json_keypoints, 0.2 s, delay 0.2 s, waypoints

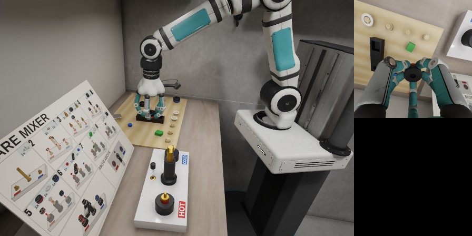R 542 -75 116, 0 -1 -100, 82 57 0, 34, tips 0 -24 146, 23 -7 146, 15 20 146, -15 21 146, -24 -8 146. Base. Camera 577 654 501, -17 -86 -48, -99 15 7
{"arm": {"points": [541.6, -74.0, 236.2, 519.5, -90.3, 116.3, 564.1, -59.4, 116.1], "thumb": [0.0, -24.1, 146.3], "index": [22.7, -7.4, 145.9], "middle": [14.9, 20.1, 146.2], "ring": [-15.3, 21.3, 146.1], "little": [-24.4, -7.8, 145.6]}, "base": [0.0, 0.0, 0.000]}

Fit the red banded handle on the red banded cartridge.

{"arm": {"points": [550.7, 36.1, 257.1, 534.6, 25.0, 137.1, 567.3, 47.2, 137.2], "thumb": [0.0, -11.6, 139.7], "index": [6.9, -2.4, 137.2], "middle": [3.5, 4.1, 136.6], "ring": [-4.2, 6.4, 136.8], "little": [-8.6, -2.1, 137.8]}, "base": [0.0, -0.1, 0.000]}
